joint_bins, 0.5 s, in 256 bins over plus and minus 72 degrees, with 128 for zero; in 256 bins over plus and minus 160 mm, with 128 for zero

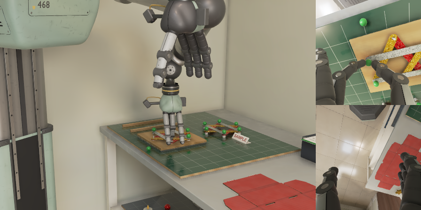R joints 120 11 -113 97 -69 27 85, 513 -21 357, 0 0 -100, 0 100 0, 126, tips 0 -75 145, 23 74 147, 0 74 147, -23 74 147. L joints 79 0 133 129 61 -35 101, 196 409 58, 1 0 -100, -70 71 0, 10, tips 0 15 145, 23 -91 138, 0 -13 147, -23 -92 138. Torso joints 880. Base. Camera 948 -688 487, -58 78 -24, 81 59 0

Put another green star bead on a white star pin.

128 128 128 128 128 128 128 255 128 128 128 128 128 128 128 128 128 128 128 128 128 128 128 127 127 128 129 0 128 128 128 128 128 128 128 128 128 128 128 128 128 128 128 128
